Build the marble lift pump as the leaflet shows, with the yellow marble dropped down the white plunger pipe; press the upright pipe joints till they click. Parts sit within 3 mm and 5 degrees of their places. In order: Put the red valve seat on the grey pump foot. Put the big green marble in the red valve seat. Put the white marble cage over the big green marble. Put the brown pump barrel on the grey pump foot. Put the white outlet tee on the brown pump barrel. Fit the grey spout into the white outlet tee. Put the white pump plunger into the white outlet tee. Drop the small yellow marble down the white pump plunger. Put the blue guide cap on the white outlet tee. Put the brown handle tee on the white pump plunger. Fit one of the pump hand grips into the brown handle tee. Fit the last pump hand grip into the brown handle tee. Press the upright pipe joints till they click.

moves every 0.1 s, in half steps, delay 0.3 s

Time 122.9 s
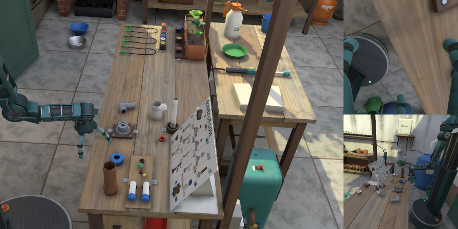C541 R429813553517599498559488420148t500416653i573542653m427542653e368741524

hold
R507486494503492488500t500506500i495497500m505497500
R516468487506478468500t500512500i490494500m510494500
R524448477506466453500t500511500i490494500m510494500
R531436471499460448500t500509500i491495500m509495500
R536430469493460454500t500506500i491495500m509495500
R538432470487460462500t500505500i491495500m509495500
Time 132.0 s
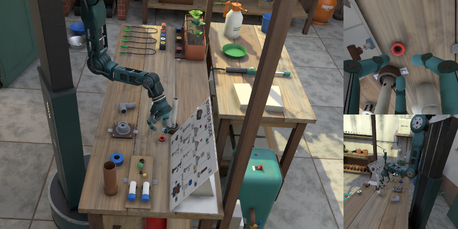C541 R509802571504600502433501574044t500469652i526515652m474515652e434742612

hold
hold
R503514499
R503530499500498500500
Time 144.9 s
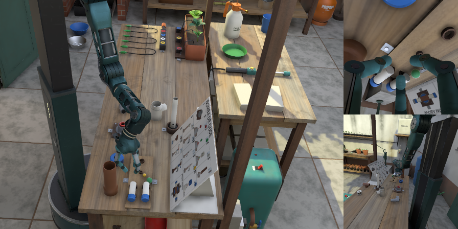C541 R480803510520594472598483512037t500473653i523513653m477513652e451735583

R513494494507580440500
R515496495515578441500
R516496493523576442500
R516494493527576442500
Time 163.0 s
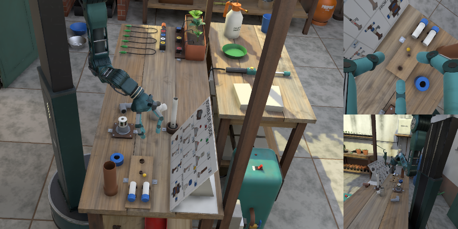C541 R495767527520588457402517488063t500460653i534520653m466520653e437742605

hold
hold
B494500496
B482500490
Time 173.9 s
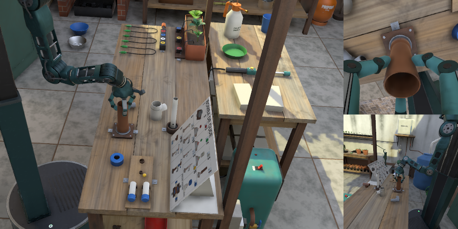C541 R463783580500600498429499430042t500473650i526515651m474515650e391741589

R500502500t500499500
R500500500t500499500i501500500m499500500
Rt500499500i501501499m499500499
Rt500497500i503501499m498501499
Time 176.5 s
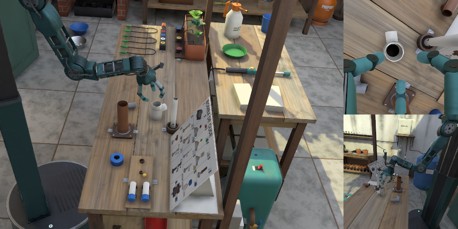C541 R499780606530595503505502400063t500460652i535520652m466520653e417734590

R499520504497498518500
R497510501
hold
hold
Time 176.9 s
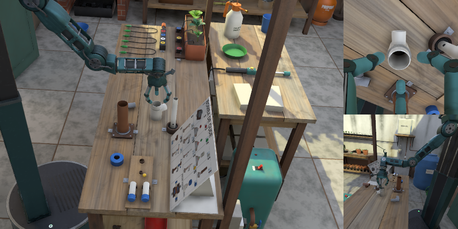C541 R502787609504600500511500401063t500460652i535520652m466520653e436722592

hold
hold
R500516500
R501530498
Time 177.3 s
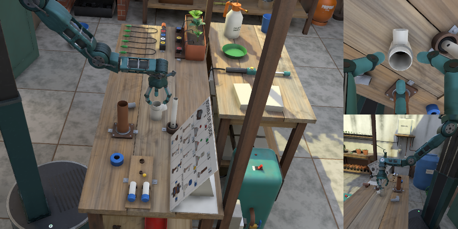C541 R502788609500600499511499401063t500460652i535520652m466520653e438720592

R501536498
R498532499t500502500i498499500m503498500
R498524499t500508500i493496500m508496500
R500516500t500512500i490494500m510494500
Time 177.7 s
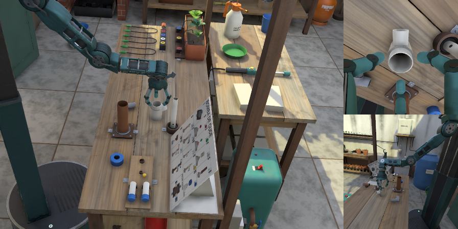C541 R502792609500600500511500401063t500460652i535520652m466520653e439720592

R500508500t500504499i495497499m505497498
Rt500516494i479488491m521488490
Rt500530485i464479477m538478475
Rt500540477i455474464m546473462
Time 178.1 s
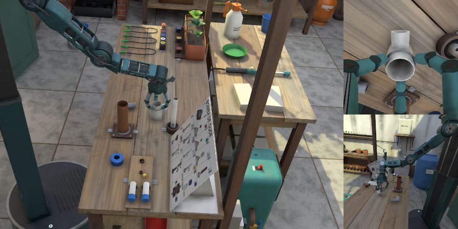C541 R502797609500600500511500401049t500467652i529517652m472516653e441718592

Rt500539477i457475465
Rm545474463
R500496500
R503482499500494494500
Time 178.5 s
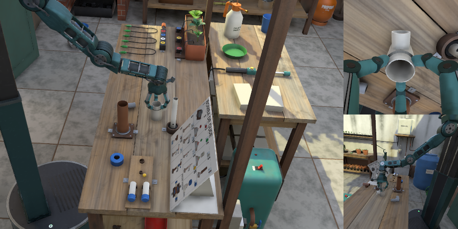C541 R502797609500600500511500401042t500470651i525514651m474515651e441718592

R506470496499486482500
R501468492496470468500
R496472490490456455500
R487476488484442448500
R483478489478432446500
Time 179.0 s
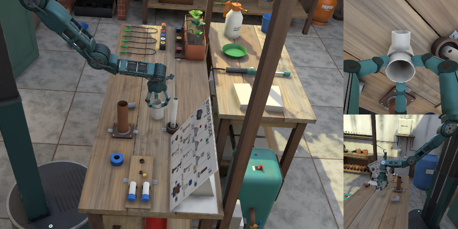C541 R503793609509600499518498402042t500470651i525514651m474515651e437721592

R478476489471426450500
R478474491464422455500
R477472493457422461500
R478470491451422467500
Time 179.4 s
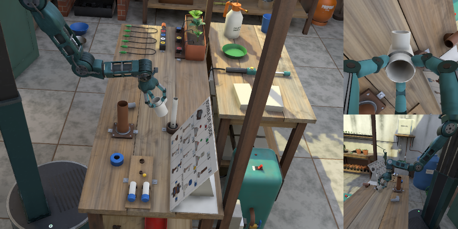C541 R501788606545589500553473420042t500470651i525514651m474515651e420733592

R479466487446422474500
R482464486442424479500
R479460483439426484500
R478456480436426487500
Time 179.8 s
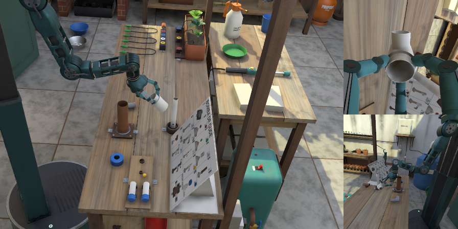C541 R496782604566575506573438472042t500470651i525514651m474515651e407738593

R474450479435426489500m544473463
R470446479436426492500m544473463
R466442478438426494500m544473463
R462440476439424497500m544473463
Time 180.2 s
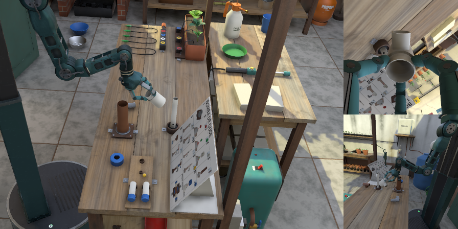C541 R492773600570571511562433541042t500470651i525514651m474515651e401740594

R460438476440424500500m544473463
R457440472440424504500m544472463
R456446470442424511500m544472463
R455452467446426517500m544472463
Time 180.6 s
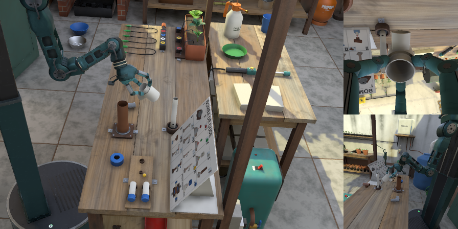C541 R485761596565575516522461589042t500470651i525514651m474515651e394741594

R456464465449428525500m544472463
R458474464454430533500i458475466m544472463
R460484465460430540500m544472463
R463492468465430544500m544472463
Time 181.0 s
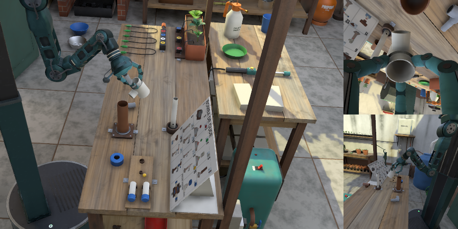C541 R475750589548586515471499596042t500470651i525514651m474515651e391741593

R469502475473436541500m544472463
R478510480480446533500m544472463
R486514486489464522500m544472463
R492514493496482511500m544472463
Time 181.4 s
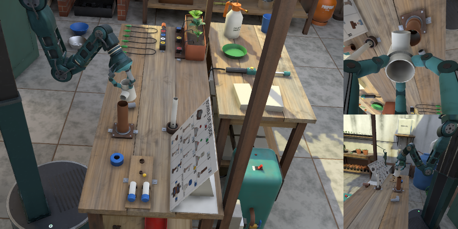C541 R466748582516599505427508568042t500470651i525514651m474515651e398740592

R496510499499492504500m544472463
R498504499m544472463
R500500500500500500500m544472463
Rm544472463
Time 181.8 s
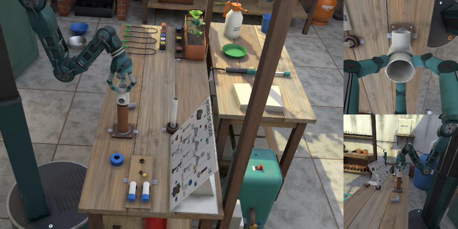C541 R463751579501600500413501550042t500470651i525514651m474515651e401740591

R500500500m544472463
R498504499m544471463
R498510499m544471463
R497516501m544471463
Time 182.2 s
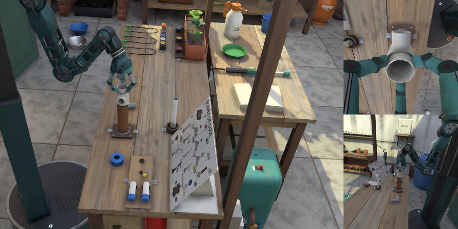C541 R463751579501600500413501549042t500470651i525514651m474515651e400740591

R497520501m544471463
R500522500m544471463
R500522500m544471463
R500522500m544471463
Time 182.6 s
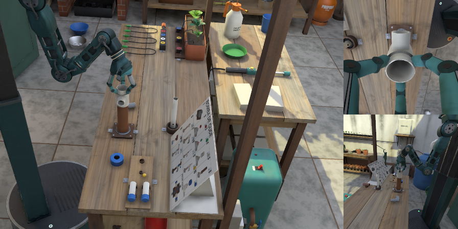C541 R463754579501600500413501549042t500470651i525514651m474515651e399740591

R499522502m544471463
R497522501m544471463
R497520501m544471463
R500526500i458476467m543471464
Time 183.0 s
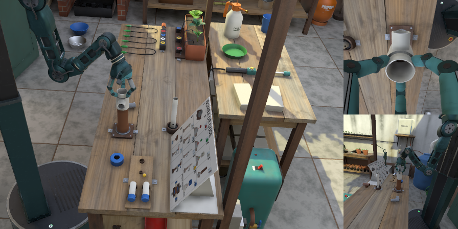C541 R463758579501600501413500549042t500470651i525514651m474515651e395741591

R500530500m543471464
R500534500i457475466m545474464
R500536500
hold
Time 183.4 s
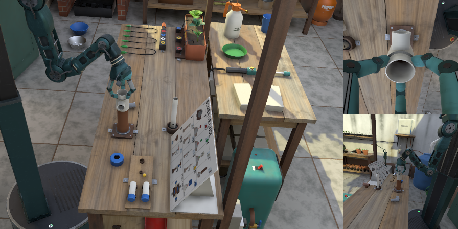C541 R463760580502600500413502549042t500470651i525514650m474515651e393741591

hold
R500528500
R500522500t500530485i466480478m537479476
R500514500t500511496i487492495m514492495
R500506500t500499500i500500501m500500501
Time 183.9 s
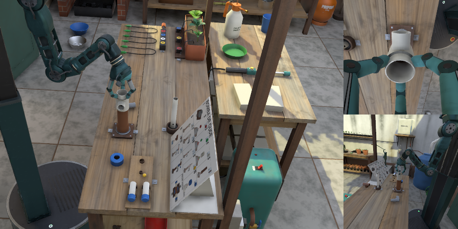C541 R463760580502600501413502549042t500470651i524514650m474515650e393741591

R500502500t500499500m499500500
R500500500t500499500i501500500m499501500
Rt500499500i501501500m499500500
Rt500497500i502501500m498501500
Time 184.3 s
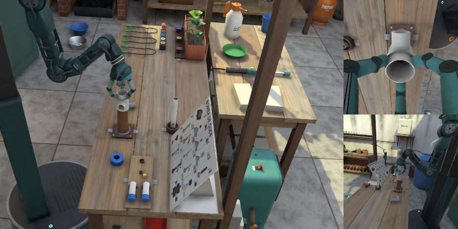C541 R463760580501600501413501549046t500468651i526515650m473516651e394741591

R500500500t500497500i502501500
Rt500498500
Rt500499500i503502500m498501500
Rt500498501i503502501m497502501
R499496502t500500501m499501501
R501478509500502494500t500503500i495497500m506497499
R502460522502506484500t500501500i500500501m501500500
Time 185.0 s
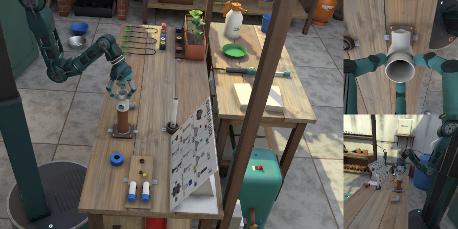C541 R463760580501600500413501549053t500464651i529517651m470517651e394741591

R506456545506510468500t500507498i492495498m508495498
R509466570511510457500t500499501i501501501m497501501
R508488594515506452500t500498501
R508512609519498454500
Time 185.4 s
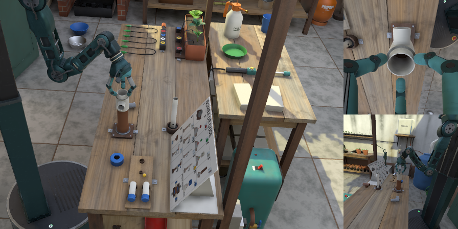C541 R463755582506600501414505551051t500465652i530517652m472516651e394741592

R509534607519492464500i502501500
R509546596519488475500
R510542573514490486500
R507534548509492493500
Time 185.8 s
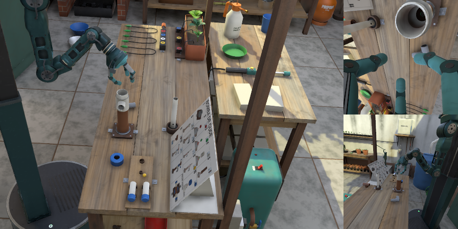C541 R466752600538592509422527556053t500465652i530517653m470517652e378742591

R504518523506496496500
hold
hold
hold
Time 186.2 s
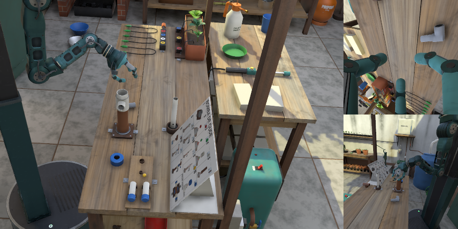C541 R468760616548585521421531553055t500465653i531518652m469518652e371741587

R500502500
hold
R500496500
R500482500e502482501
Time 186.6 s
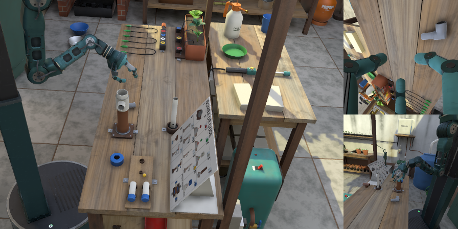C541 R468760617549584522421531553055t500465653i531518652m469518652e371741587

R500464500e502464501
R500456500e500454500
R500460500e500456500
R500472500e500468500
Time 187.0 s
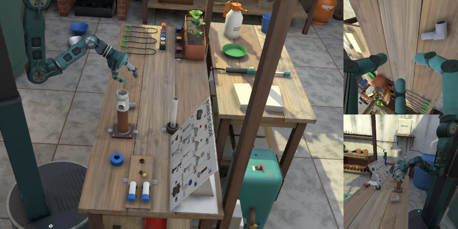C541 R468759617548585522421531553055t500465653i531518652m469518652e371740587

R500488500e500484500
hold
hold
hold
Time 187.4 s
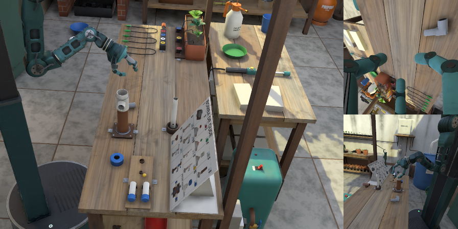C541 R468751617549585522421531553055t500465653i531518652m469518652e371731587

hold
R491540507497498501500
R484584513494496504500
R478614517492496510500
R480620518491496518500
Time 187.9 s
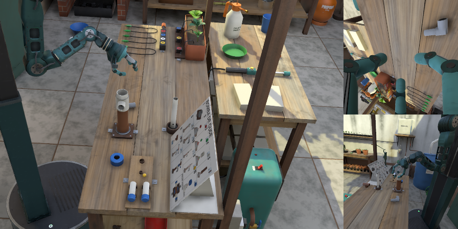C541 R468751617548585522421531553055t500465653i531518652m469518652e371731587

R483626517486498531500
R487626512481500542500
R488616508478500549500
R490600504478500549500
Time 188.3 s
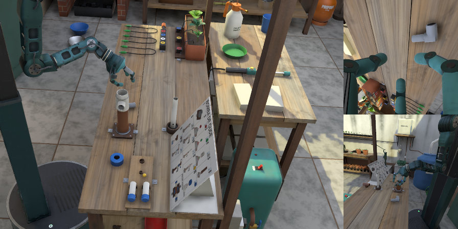C541 R464772620542589519418528550055t500465653i531518652m469518652e369731585

R491572501483500536500
R492546499489500522500
R494520498496500511500
R498506499
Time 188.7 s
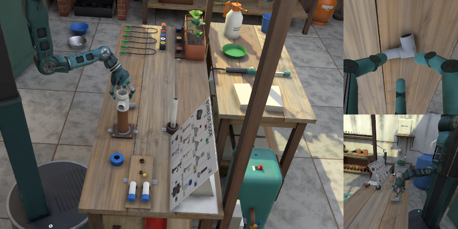C541 R460797622511599505412507547055t500465653i531518652m469518652e383732593

hold
hold
hold
hold
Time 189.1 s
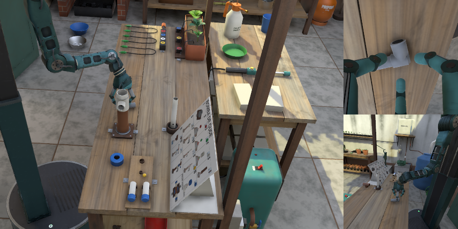C541 R459803622500600500412500547055t500465653i531518652m469518652e388732596

R501516498
R503532499
R502540501
R502538501t500503500i498499500m502499500
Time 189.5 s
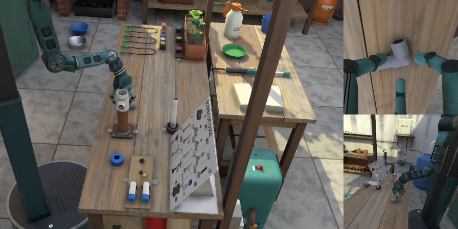C541 R459803622500600500412500547055t500465653i531518652m469518652e388732596

R500530500t500509500i493496500m507496500
R500518500t500512500i490494500m510494500
Rt500502499i497498499m503498499
R500502500t500509496i488493495m512493495
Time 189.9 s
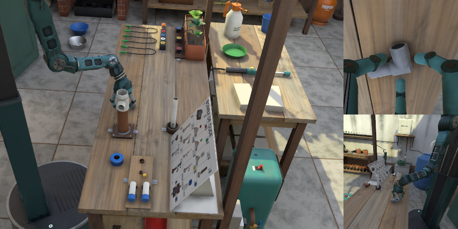C541 R459810622500600500412500547054t500465653i531518652m469518652e390731597

Rt500518492i478487489m522487489
Rt500524489i472484484m528484484
hold
hold
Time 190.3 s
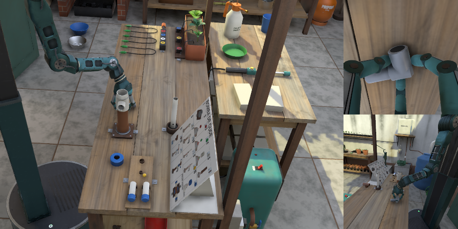C541 R459813622500600500412500547038t500473652i524514652m476514652e391731598

R504476501503506497500m526485485
R512452503509514495500t500522490
R526440504517530490500
R543438506527548485500
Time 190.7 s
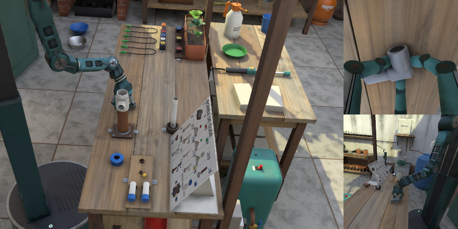C541 R459813622500600500412500547035t500475651i522513651m478513651e391731598

R560436500536564480500
R574434493541574478500
R579436480543582478500
R580436467541586478500
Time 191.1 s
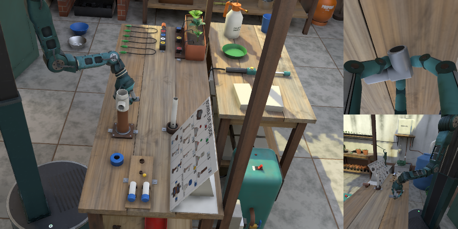C541 R465802623508599511423499564035t500475651i522513651m478513651e390731597

R577436453539588479500
R574436444538588481500
R567442434538590485500
R559448427539590490500
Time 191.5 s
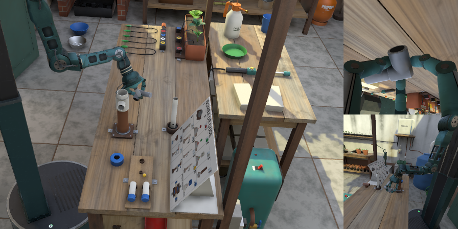C541 R481788619536589528469483594035t500475651i522513651m478513651e393731597

R549454421541590495500
R539460419544588498500i474484485m525484485
R528468419546586499500i474484485m525484485
R520474418547586501500i474484485m525484485
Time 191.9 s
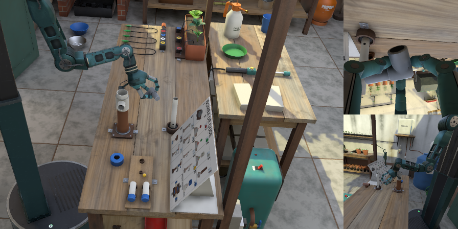C541 R496775606561577519527457586035t500475651i522513651m478513651e401729596

R512478421551584503500i475484485m525484485
R507480423553582502500i475484485m525484485
R501482427552582499500i475484485m525484485
R496482429553582497500i475483485m525484485
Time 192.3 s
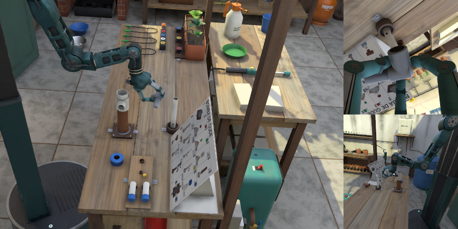C541 R503768588568573501568436536035t500475651i522513651m478513651e411727593

R487482435553582496500i475483485m525484485
R477484439552582495500i475483485m525483485
R465490443549584496500i475483485m525483485
R453494445548586498500i475483485m525483485
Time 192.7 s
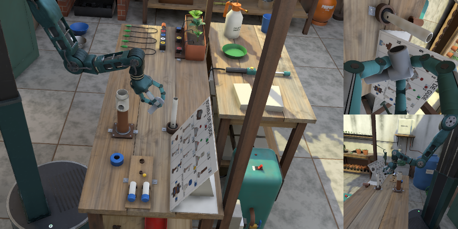C541 R504764572566575489569435467035t500475651i522513651m478513651e415725585

R441502444546588503500i475483485m525483485
R432506445544586509500i475483485m525483485
R425512444543586515500i475483485m525483485
R423514445543586522500i475483485m525483485
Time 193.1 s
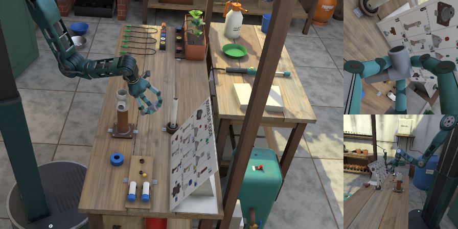C541 R497762560558579479529456415035t500475651i522513651m478513651e410726581

R422516454544580530500i475483485m525483485
R423516465544574535500i475483485m525483485
R436514483539562533500i475483485m525483485
R448510501532548528500i475483485m525483485
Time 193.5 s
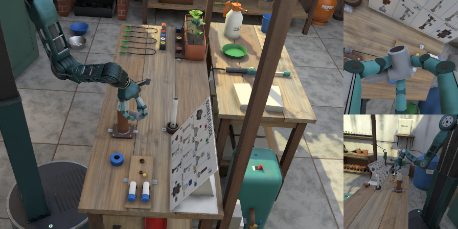C541 R481764548534591477473486405035t500475651i522513651m478513651e403728578

R467506513522532520500i475483485m525483485
R483502517513518512500i475483485m525483485
R493500512i475483485m525483485
Ri475482485m525483485
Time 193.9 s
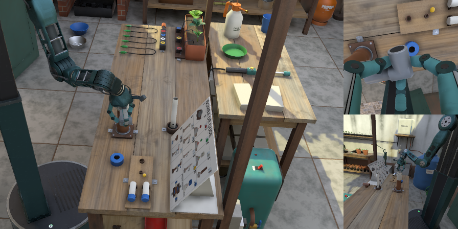C541 R466767544505600496435500424035t500475651i522513651m478513651e403727574

Ri475482485m525483485
Ri475482485m524482485
Ri475482485m524482485
R499502504i475482485m524482485
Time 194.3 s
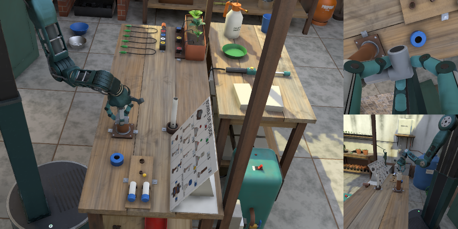C541 R464767547500600501429501430035t500475651i522513651m478513651e402727575

R498502510i476482485m524482485
R499502514501502498500i476482485m524482485
R500500517i476482485m524482485
R500500517i476482485m524482485
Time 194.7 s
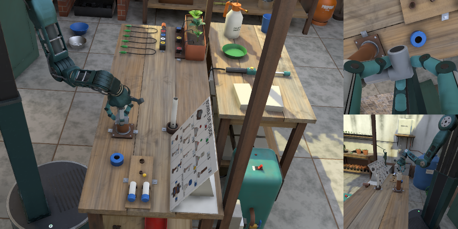C541 R464768547500600501429501430035t500475651i522513651m478513651e402728575

R501500520i476482485m524482485
R501500520i476482485m524482485
R501500520502500501500i476482485m524482485
R500502517504500500500i476482485m524482485
